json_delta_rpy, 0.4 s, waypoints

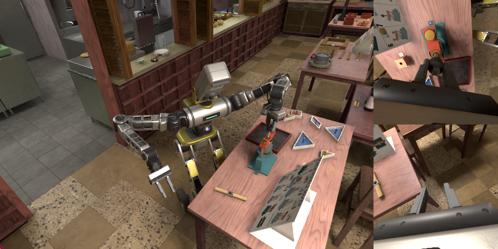R 393 -402 114, 76 13 -64, 17 -99 0, 38. L 377 206 273, 1 0 -100, -100 3 -1, 31. Base. Camera 1043 -550 1009, -74 31 -60, 42 90 -6

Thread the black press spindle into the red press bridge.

{"right": {"position": {"x": 0.3, "y": -0.1, "z": 0.0}, "rotation": {"roll": 0.0, "pitch": 0.2, "yaw": -0.2}}, "left": {"position": {"x": 0.1, "y": -0.2, "z": -2.3}, "rotation": {"roll": 0.3, "pitch": 0.0, "yaw": -0.2}, "grip": 0.19}, "base": {"forward": -0.1, "left": 0.0, "turn_left": 0.1}}
